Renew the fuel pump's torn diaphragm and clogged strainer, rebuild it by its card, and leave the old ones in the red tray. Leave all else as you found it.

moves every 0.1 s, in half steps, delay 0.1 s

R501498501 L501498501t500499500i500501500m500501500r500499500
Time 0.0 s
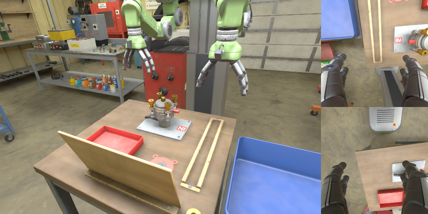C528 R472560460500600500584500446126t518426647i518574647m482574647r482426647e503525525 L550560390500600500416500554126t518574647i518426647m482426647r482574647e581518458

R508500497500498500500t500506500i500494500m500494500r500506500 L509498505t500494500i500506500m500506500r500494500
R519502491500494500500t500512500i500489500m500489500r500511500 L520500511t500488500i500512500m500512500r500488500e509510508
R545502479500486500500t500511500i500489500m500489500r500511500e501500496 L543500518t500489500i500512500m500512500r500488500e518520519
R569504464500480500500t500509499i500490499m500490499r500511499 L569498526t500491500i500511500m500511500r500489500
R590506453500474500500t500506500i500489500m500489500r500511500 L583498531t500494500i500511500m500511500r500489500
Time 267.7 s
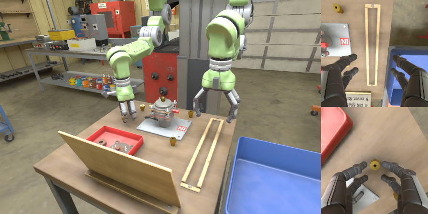C528 R460602419500600500464500593032t519476646i518524647m482524646r482476647e488528490 L543577374499600501589501455082t519549647i518451647m482452647r482548647e574538441

L504500498
hold
hold
hold
hold
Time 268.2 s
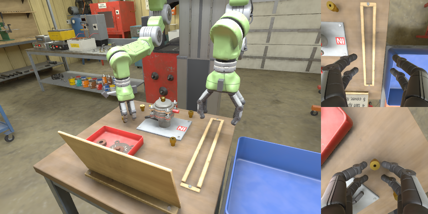C528 R460602419500600501464500593032t519476646i518524647m482524646r482476647e488528490 L545578373500600500589500455082t519549647i518451647m482452647r482548647e574538441

L500498503
L499498504
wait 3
Rt500505500i500495500m500495500r500505500 Lt499493500i500505500m500505500r500495500
R501500501500502500500m500491500 Lt499488500i500511500m500511500r500489500
Rt500505500i500495500m500496500r500505500 Lt500488500i500511500m500511500r500488500
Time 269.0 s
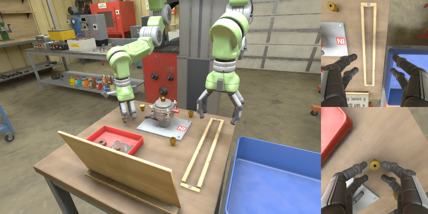C528 R460602419500600500464500593030t519477646i518523647m482523646r482477647e488528490 L545578373500600500589500455080t519548647i518452647m482452647r482548647e574538441

R500498503t500505500i500495500m500496500r500505500 Lt500489500i500512500m500512500r500488500
Rt500505500i500495500m500497500r500505500 Lt500489500i500512500m500512500r500488500
R501496501t500501499i500497499r500503499 Lt500489500i500512500m500512500r500488500
R501486501t500507497i500488495m500489496r500510496 Lt500498499i500504499m500504499r500496499
R501472501500498500500t500513494i500479491m500481492r500518492 Lt500492498i500512497m500512497r500488497
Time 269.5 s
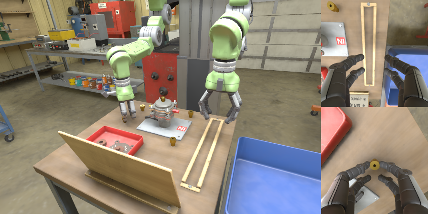C528 R460602419500600501464499593019t519483647i518518647m482516646r482484646e488528490 L545578373500600500589500455043t518529647i518470647m482470647r482530647e574538441

R503456500t500517493i500477489m500479490r500521490 Lt500497500i500504500m500504500r500497500
R508440497500498500500i500478490m500486493r500514493 Lt500495500i500508499m500508499r500493499
R517432494500496500500t500517493i500477490m500487494r500513494e503490500 Lt500501501i500499501m500499501r500502501
R527430489500494500500e503496497 Lt500501501
R540430483500490500500e502500489 Lr500502501
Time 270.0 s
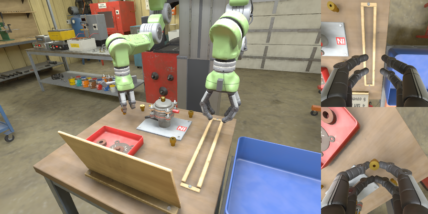C528 R462587418500600500462500592015t519484646i518516646m482505642r482494642e489525491 L545578373499600500589500455030t518524646i518478646m482478646r482522646e574538441

R554434477500488500500e504494481
R570444469501484499500e506488476
R582450462501480499500e507492466
R591458459500478500500
R595462457500478500500
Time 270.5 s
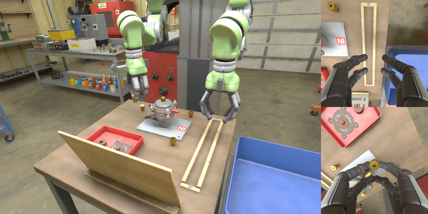C528 R478572411500600500450500587015t519485646i518516646m482505643r482494643e490523486 L545578373500600500589500455032t518524647i518476646m482477646r482524647e574539441

R595466457500478497500
R592476460500478497500
R578498466499482499500
R558518473499486499500
R532528486
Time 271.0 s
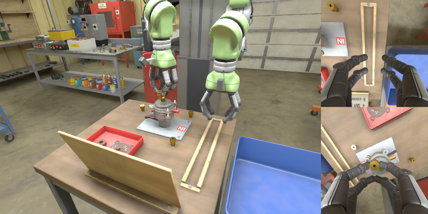C528 R503566400499600500434499575015t519485646i518516646m482505643r482494643e496520475 L545578373500600500589500455032t518524647i518476646m482477646r482524647e574539441

R511526497499498499500
R500516503
hold
hold
R499500501
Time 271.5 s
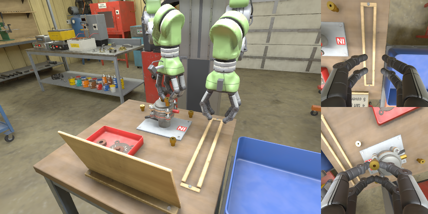C528 R507571398500600500432500573015t519485646i518516646m482505643r482494643e497522473 L545578373499600500589500455032t518524647i518476646m482477646r482524647e574539441

hold
R500504503
R499510504
R499512504
R499512504
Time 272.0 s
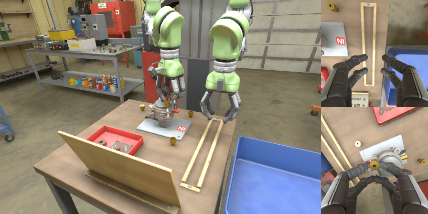C528 R507573398500600500432500573015t519485646i518516646m482505643r482494643e497523473 L545578373499600500589500455032t518524647i518476646m482477646r482524647e574539441

R499510501
R500508503
R500504503
hold
hold
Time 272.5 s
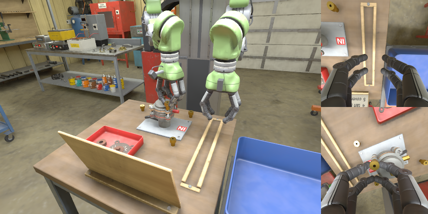C528 R507575398500600500432500573015t519485646i518516646m482505643r482494643e497525474 L545578373499600500589500455032t518524647i518476646m482477646r482524647e574539441

R500498500500506500500
R501498499500518500500
R503498494500556500500
R505498488500596500500
R502500486500612500500
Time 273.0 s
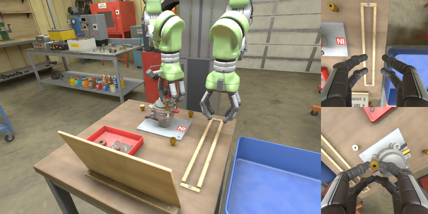C528 R508575397500600500456500590015t518485646i518516646m482505643r482494643e497525472 L545578373499600500589500455032t518524647i518476646m482477646r482524647e574539441

R500500486500616500500
R497498486500618500500
R492498488500616500500
R488498489500616500500
R487500491500618500500
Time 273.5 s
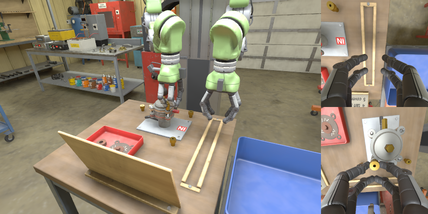C528 R507575392500600500560500580015t518485646i518516646m482505643r482494643e498530467 L545578373499600500589500455032t518524647i518476646m482477646r482524647e574539441

R486500495499618501500
R484498499500616500500
R485498502500616500500
R485500505500616500500t500516493i500477490m500489494r500512494
R486498509500616500500
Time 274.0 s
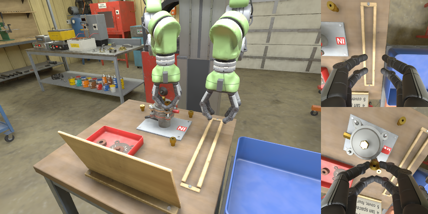C528 R503575391500600500598500482015t519485646i518516646m482505643r482494643e497534465 L545578373500600500589500455032t518524647i518476646m482477646r482524647e574539441

R486498512500616500500e494508503
R489500515500616500500e496502507
R492500517500618500500t500515494i500478491r500511495e496500513
R496498519500618500500
R499498518500608500500
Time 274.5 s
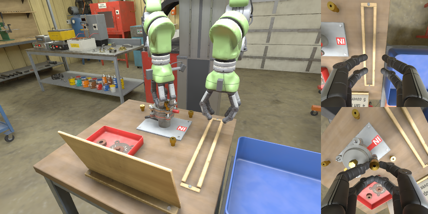C528 R500575394500600500529500404015t518484646i518516646m482505642r482494643e495536467 L545578373500600500589500455032t518524647i518476646m482477646r482524647e574538441

R500500511500566500500i500479491m500490495
R502500504500524500500t500514494i500480491m500491495r500510495
Ri500481492m500492496r500509496
Rt501513494
Rt501510496i500486494m500494497r500507497
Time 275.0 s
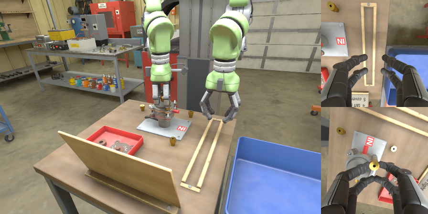C528 R499575396500600500488500401016t518484646i518516646m482505643r482494643e495539468 L545578373499600500589500455032t518524647i518476646m482477646r482524647e574538441

R500498500500496500500t500504499i500495499m500498499r500502499
R500498500500484500500t499500500i500501500m500501500r500499500
R501498493500444500500t499499500i500501500m500501500
R502498486500404500500t500498500i500502500m500501500r500498500
R505498486499386499500t500498500i500502500m500502500r500498500
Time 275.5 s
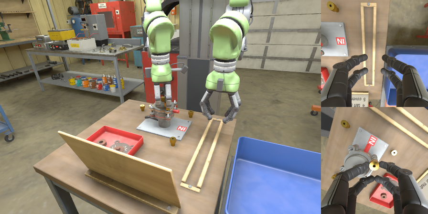C528 R500575394500600501527501404021t518481647i518518647m482507643r482492643e495536466 L545578373499600500589500455032t518524647i518476646m482477646r482524647e574538441

R507498487499384499500t500498499i500503500m500503500r500497500
R512498490499384501500i500501500m500502500
R515498492499382501500t500500499i500501500m500507502r500494502
R517498497500382500500t500500501m500508503r500493503
R517498499500384500500m500509503r500492503
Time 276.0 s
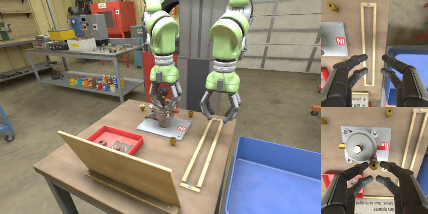C528 R503575391500600500596500471024t518480646i518520647m482512644r482487644e496533465 L545578373500600500589500455032t518524647i518476646m482477646r482524647e574538441

R519498504500384500500m500506502
R517498508499382499500m500504501r500496501
R515498511499382499500
R513500515500384500500
R511500518500384500500m500501500
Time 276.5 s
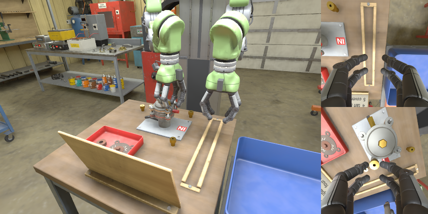C528 R507575392500600500569500573025t518479647i518520647m482519646r482480647e498529466 L545578373499600500589500455032t518524647i518476646m482477646r482524647e574538441

R506498520500384500500
R502498518500384500500
R499498518500382500500
R495498520500382500500
R491500519500392500500
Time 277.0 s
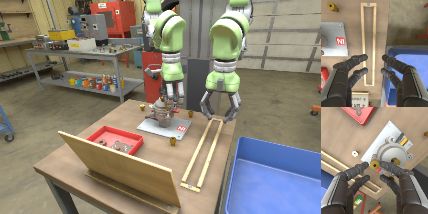C528 R508575396500600500466500594025t518479647i518520647m482520646r482480647e498525471 L545578373499600500589500455032t518524647i518476646m482477646r482524647e574538441

R493500513500432500500
R497498506500476500500
hold
hold
R501500501500506500500t501504500i500497500m500498500r500503500
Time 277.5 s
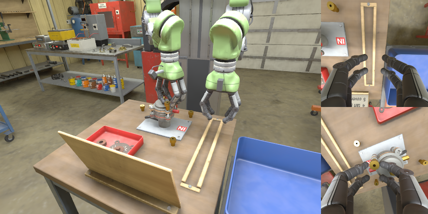C528 R507575398500600500431500572025t518479647i518520647m482520646r482480647e497523474 L545578373499600500589500455032t518524647i518476646m482477646r482524647e574538441

R501500501500508500500t501506500i500494500m500495500r500505500
R501498501500510500500r500505500
R501498499499520501500t500502499i500498499m500499500r500501500
R504498493499558501500t500508497i500490496m500492497r500508497
R505498488499596499500t500513494i500481492m500485493r500516493
